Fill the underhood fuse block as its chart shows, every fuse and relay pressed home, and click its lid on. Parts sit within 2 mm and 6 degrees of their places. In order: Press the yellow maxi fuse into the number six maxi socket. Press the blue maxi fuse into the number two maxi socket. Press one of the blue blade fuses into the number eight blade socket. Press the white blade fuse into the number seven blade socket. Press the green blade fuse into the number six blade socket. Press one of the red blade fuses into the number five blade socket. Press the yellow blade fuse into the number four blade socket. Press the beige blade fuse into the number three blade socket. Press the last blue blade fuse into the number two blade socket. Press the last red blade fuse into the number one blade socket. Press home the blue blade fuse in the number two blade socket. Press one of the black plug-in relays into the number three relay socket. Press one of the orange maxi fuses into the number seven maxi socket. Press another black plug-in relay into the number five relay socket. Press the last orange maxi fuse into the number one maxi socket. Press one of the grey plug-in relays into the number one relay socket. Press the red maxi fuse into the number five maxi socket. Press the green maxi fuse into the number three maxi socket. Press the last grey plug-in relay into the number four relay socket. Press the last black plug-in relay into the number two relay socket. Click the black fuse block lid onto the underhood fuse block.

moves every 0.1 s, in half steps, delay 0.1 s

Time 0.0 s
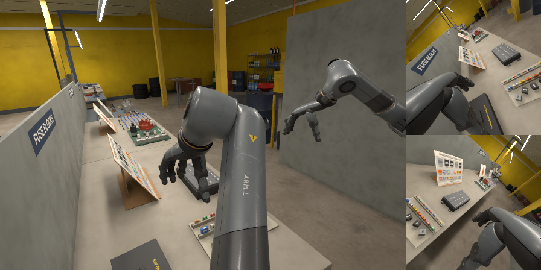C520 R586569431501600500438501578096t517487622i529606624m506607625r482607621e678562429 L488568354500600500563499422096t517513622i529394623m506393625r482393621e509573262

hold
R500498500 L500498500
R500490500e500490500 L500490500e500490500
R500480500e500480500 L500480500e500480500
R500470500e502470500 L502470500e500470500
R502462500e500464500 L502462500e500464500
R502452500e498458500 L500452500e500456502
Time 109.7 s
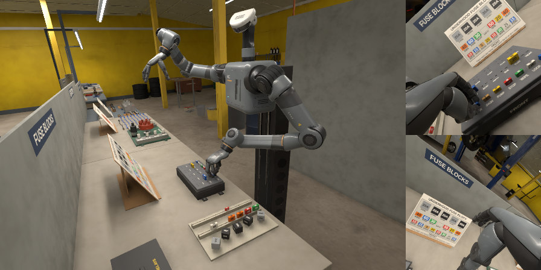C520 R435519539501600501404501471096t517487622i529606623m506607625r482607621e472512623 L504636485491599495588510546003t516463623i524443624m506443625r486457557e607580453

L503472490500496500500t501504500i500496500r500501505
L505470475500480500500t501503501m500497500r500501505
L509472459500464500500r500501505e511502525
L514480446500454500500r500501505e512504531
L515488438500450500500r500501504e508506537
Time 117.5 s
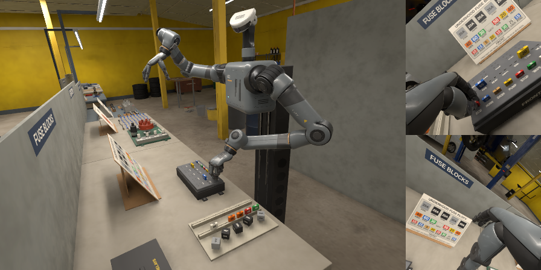C520 R435519539501600501404501471096t517487622i529606623m506607625r482607621e472512623 L508636478490599495588511546000t514454621i524444624m506450623r487458556e612575451

L504520500
L504524500
L504528500t510460472i498526487
L504532500
L498500498500500500500
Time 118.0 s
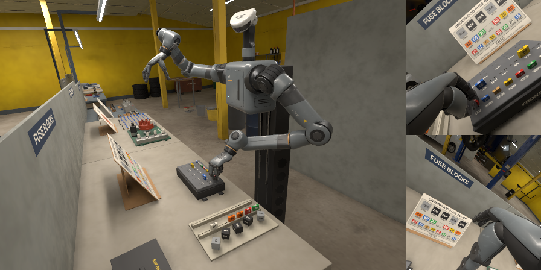C520 R436519539500600501404501471096t517487622i529606623m506607625r482607621e472512624 L507637478490599495588511546000t514453621i524443625m506449623r486457556e612575451

hold
hold
Lt510462473i498527486m500521487
hold
hold
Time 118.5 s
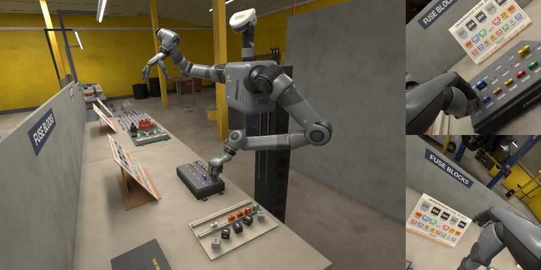C520 R435519539501600501404501471096t517487622i529606623m506607625r482607621e471512623 L507637478490599495588511546000t514452620i524442625m506449623r486457556e612575451

L504498502500502500500m500521486
L506492503500504500500
L508490503500504500500
L506490501
L504494502500502500500
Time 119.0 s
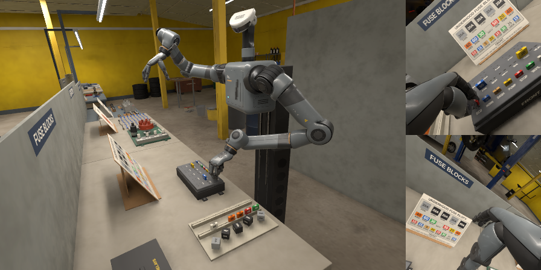C520 R435519539501600501404501471096t517487622i529606623m506607625r482607621e472512623 L508636478490599495589511544000t514452620i524442625m506449623r486457556e613574451

hold
hold
hold
hold
L500502500
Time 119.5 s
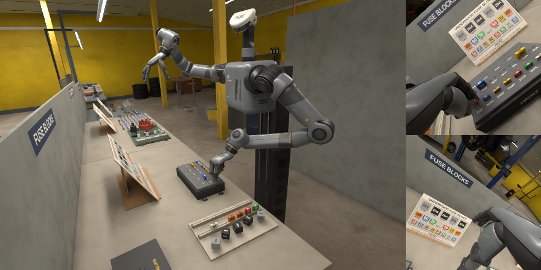C520 R435519539501600501404501471096t517487622i529606623m506607625r482607621e472512623 L509635478490599495589511544000t514452620i524442625m506449623r486457556e614573450

L500504500500498500500
L500508500
L500510500
L498510500
L500510500
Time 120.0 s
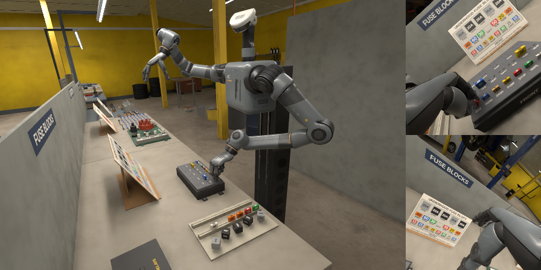C520 R435519539501600501404501471096t517487622i529606623m506607625r482607621e472512623 L509637478490599495589511544000t514452620i524442625m506449623r486457556e614573451

L502512498
L502514500
L502518500
L502522500
L502526500
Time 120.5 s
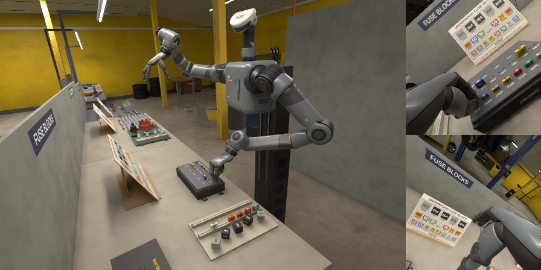C520 R436519539501600501404501471096t517487622i529606623m506607625r482607621e472512623 L508637478489599495589512544000t514451620i524442625m506448623r486457556e614574451

L502530500
L502532500
L500500498
hold
L498504498500500500500
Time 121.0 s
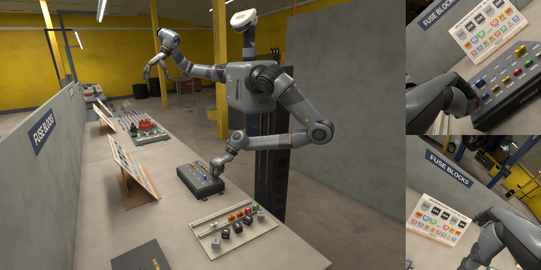C520 R436519539500600501404501471096t517487622i529606623m506607625r482607621e472512624 L508637478489599495589512544000t514451620i524442625m506448623r486457556e614574451

hold
hold
hold
L502502502500502498500
L504496502
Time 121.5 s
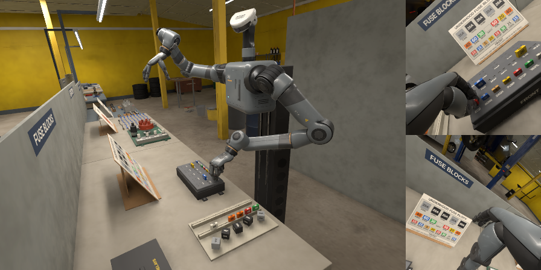C520 R435519539501600501404501471096t517487622i529606623m506607625r482607621e472512623 L508637478489599495589512544000t514451620i524442625m506448623r486457556e614574451

L506492501
L504494502500502500500
L502502502
L500508500
L500510500
